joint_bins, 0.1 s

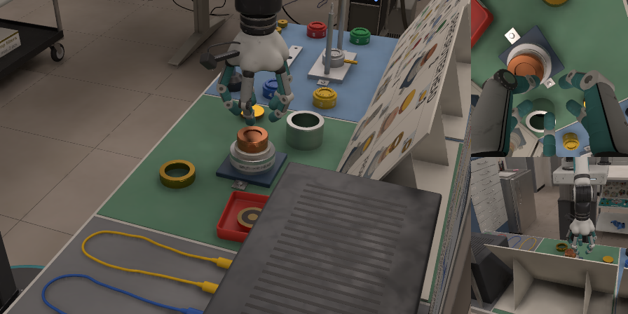R joints -15 48 93 -1 38 -73, 614 149 93, 0 -1 -100, 3 100 -1, 54, tips 0 -35 147, 33 -11 146, 20 28 147, -20 28 147, -33 -11 146. Torso joints 817. Base. Camera 902 -790 664, -27 78 -57, 95 33 -1

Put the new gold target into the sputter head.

121 131 125 129 128 120 87 128 128 128 128 128 128 128 128 128 128 128 128 128 128 128 128 128 128 128
